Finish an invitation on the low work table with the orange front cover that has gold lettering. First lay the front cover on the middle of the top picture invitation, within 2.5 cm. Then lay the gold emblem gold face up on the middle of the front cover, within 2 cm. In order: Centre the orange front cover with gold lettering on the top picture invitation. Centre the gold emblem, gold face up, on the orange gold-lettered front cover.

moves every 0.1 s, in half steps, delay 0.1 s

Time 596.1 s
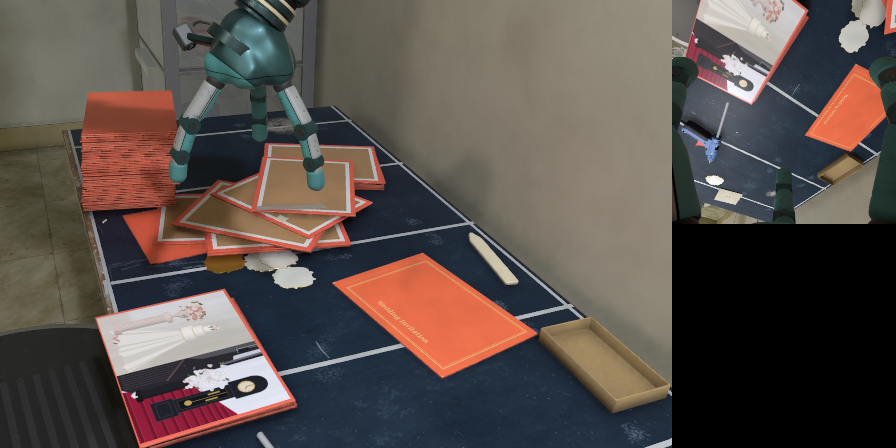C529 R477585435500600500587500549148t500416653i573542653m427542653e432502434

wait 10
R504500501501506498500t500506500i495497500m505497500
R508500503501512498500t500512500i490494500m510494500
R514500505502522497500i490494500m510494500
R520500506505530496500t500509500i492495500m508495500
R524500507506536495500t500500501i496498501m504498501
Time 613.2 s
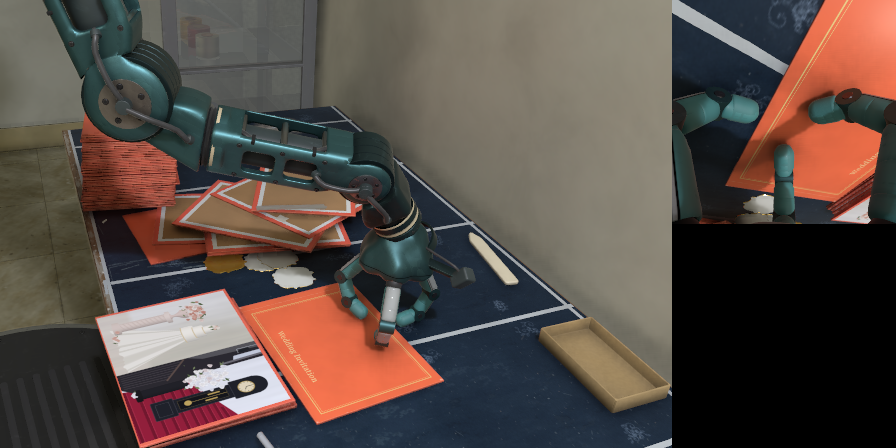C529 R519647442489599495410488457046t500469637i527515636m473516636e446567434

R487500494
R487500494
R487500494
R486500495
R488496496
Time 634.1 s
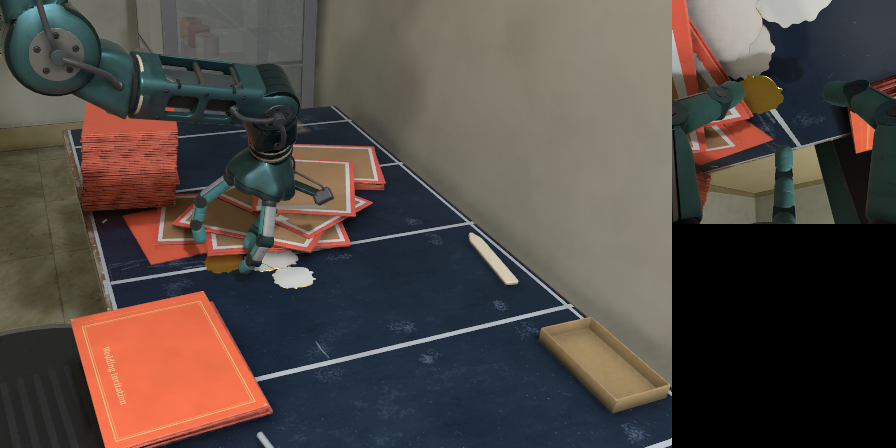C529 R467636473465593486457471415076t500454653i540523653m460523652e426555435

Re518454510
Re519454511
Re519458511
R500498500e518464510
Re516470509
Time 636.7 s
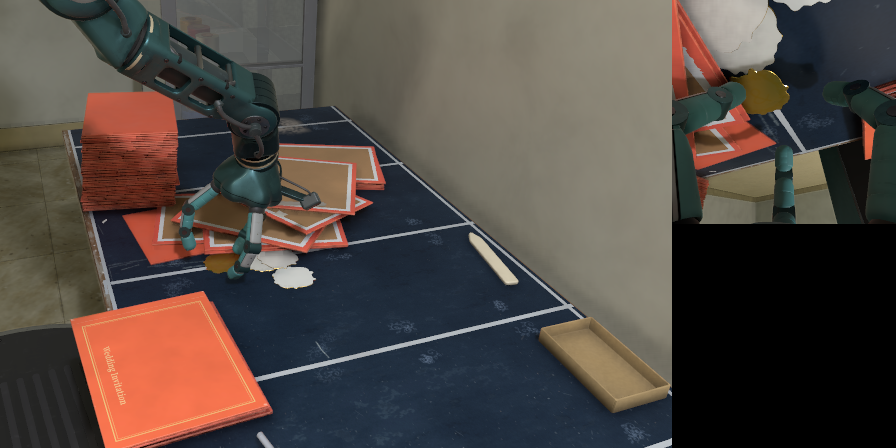C529 R461640473466593488457473414076t500453652i540523653m460523652e431538438

hold
R493508495
Rt500496501
Rt500497501
R496504499
R499500502t500498500
R505498503t500499500
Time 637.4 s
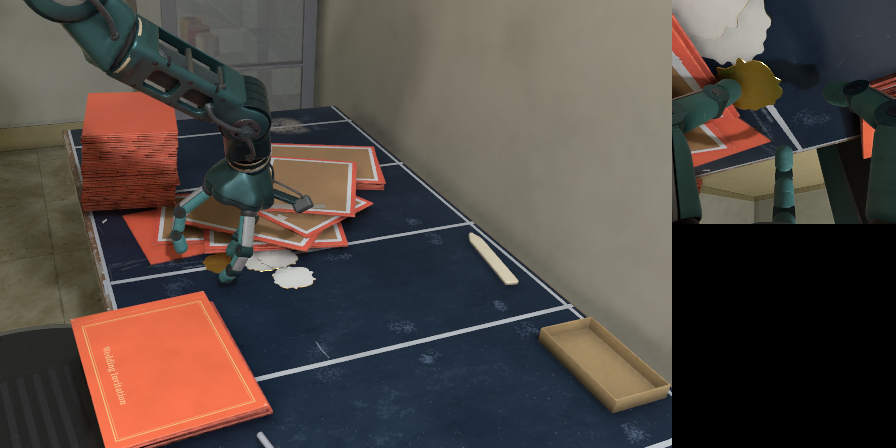C529 R460640472466593488457473414078t500450653i540523653m460523652e429538437

R514496507
R524496512t500499500
R528500512t500499500
R526500511t500499500
R522500510t500499500
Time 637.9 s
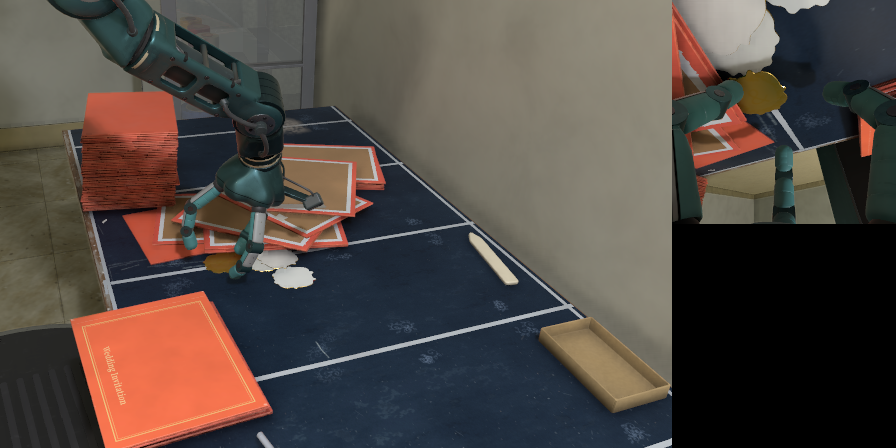C529 R464639473465593486458471414076t500453653i540523653m460523652e434537440

R510502510
R502502514
R495502518t500495501
R492502521
R492502519t500492501
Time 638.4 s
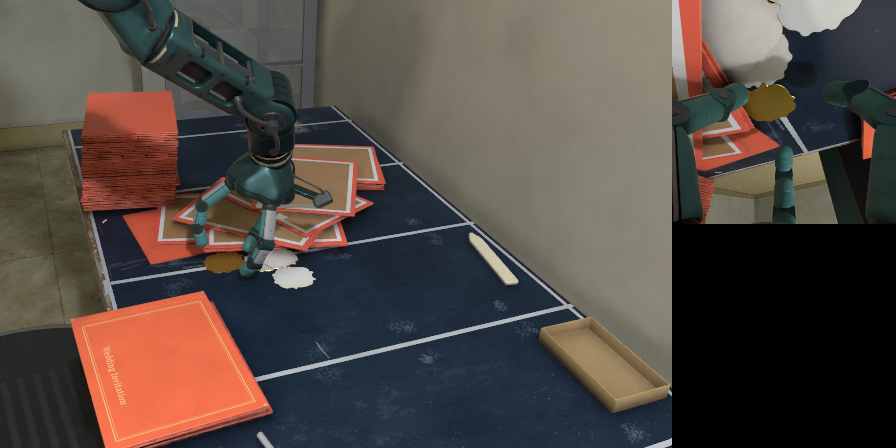C529 R466639476465593486458471414073t500458652i540523653m460523652e438536443

R494502515t500491501
R496504512t500489501
R497506508t500488501
R497508500t500486502
R497510498t500484502
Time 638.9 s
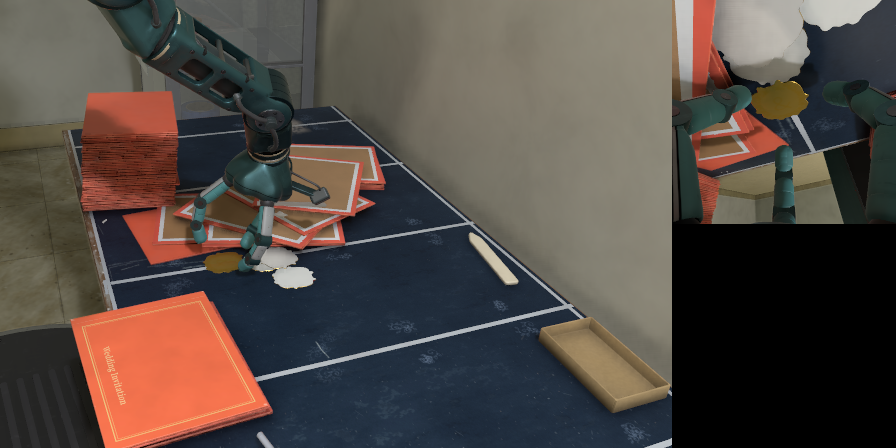C529 R465640479465593486457471414072t500460651i540523653m460523652e439536445

Rt500483502
Rt500482502
Rt500481502
Rt500480502
Rt500479502
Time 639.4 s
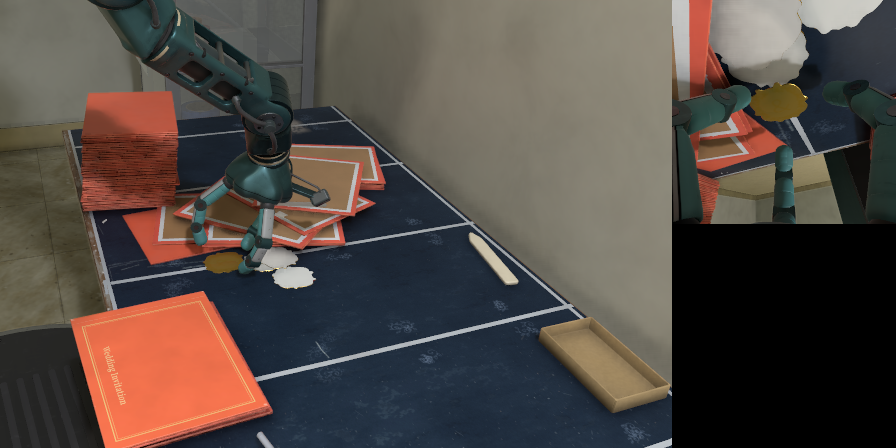C529 R466640479466593487457472414072t500459651i540523653m460523652e439536444

R494506498t500478502
R492506494t500478502
R490508490t500478501
R486508488t500479501
R481506485
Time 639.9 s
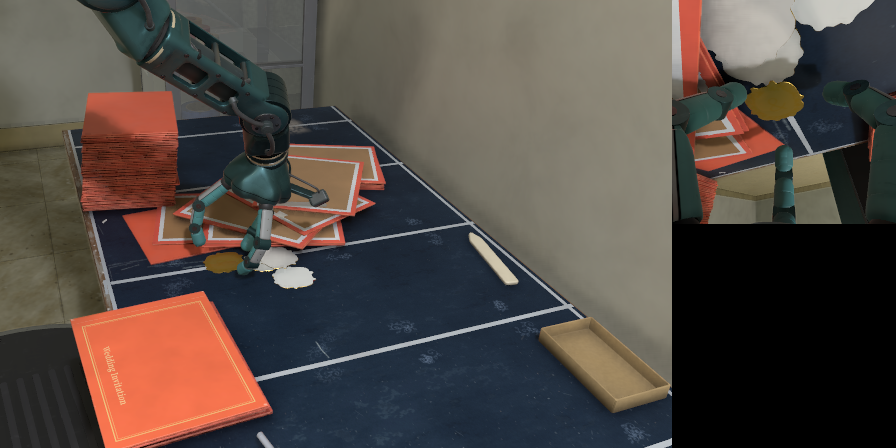C529 R465640477466593488457473414075t500455652i540523653m460523652e437536443

R477506481
R472506481t500488500
R469508478t500493500
R470508477t500499500
R472508478t500505501
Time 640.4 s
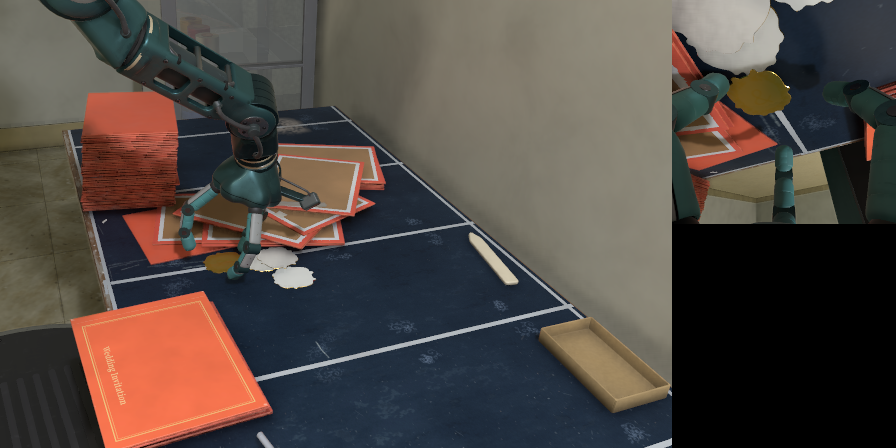C529 R462640473467594489456474414086t500439652i540523653m460523652e431538439

Rt500510501
R485508490t500512501
Rt500513501
Rt500511500
Rt500509500
